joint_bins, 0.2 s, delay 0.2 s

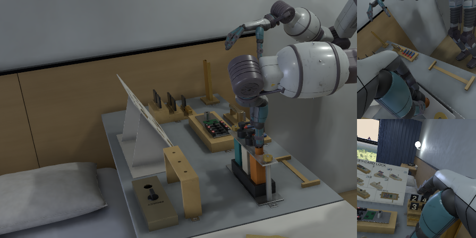R joints 22 38 -19 131 24 -61 47, 612 -135 273, 37 40 -84, 92 0 40, 119, tips 21 -14 152, 30 130 154, 6 130 154. L joints 58 57 -36 58 100 -103 -103, 635 590 186, -1 -1 -100, 14 99 -1, 14, tips 22 -34 153, 23 -80 155, 9 -55 79. Torso joints 556. Camera 758 1831 737, 8 -93 -36, -99 -5 -10

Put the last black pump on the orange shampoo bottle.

128 128 128 128 128 128 128 255 128 128 128 128 128 128 128 128 128 127 127 128 127 127 129 127 0 128 128 128 128 128 128 128 128 128 128
